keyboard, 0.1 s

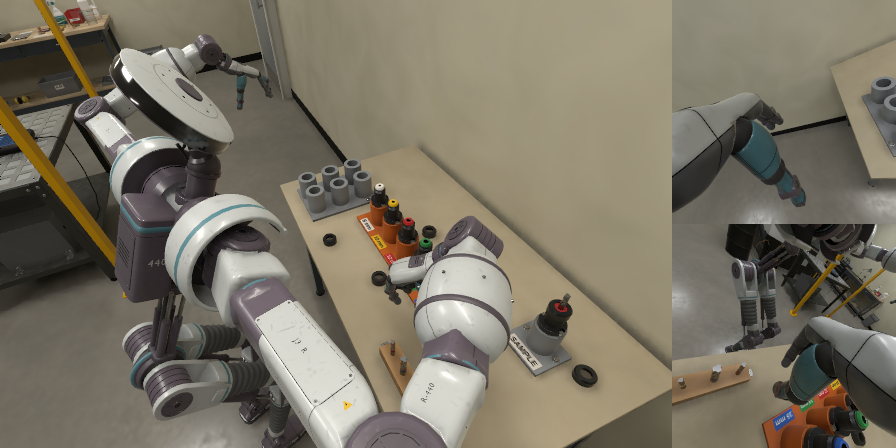R 101 745 510, 1 100 1, -92 0 39, 16, tips 22 32 153, 23 83 155, 8 54 92. L -395 586 1423, 0 100 0, -75 0 -66, 119, tips 22 14 152, 30 -130 154, 6 -130 154. Camera 916, -7 68 73, 99 10 0

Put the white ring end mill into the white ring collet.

R> f5 s23 q4 z2
